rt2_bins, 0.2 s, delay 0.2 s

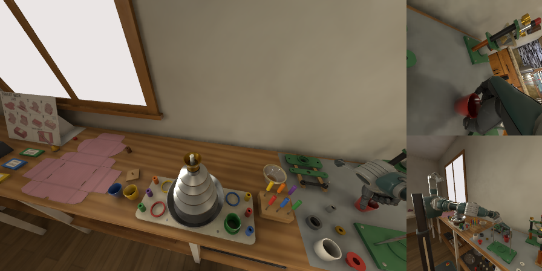R 515 -579 43, -29 -18 -94, 53 -85 0, 33, tips 15 13 124, 15 77 125, 6 44 74, -10 40 66, -21 39 59. Base. Camera 135 14 610, 73 18 -66, 23 -97 0

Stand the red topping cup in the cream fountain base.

0 128 128 128 128 128 128 216 129 136 127 130 121 127 128 127 126 128 128 125 128 128 126 128 128 128
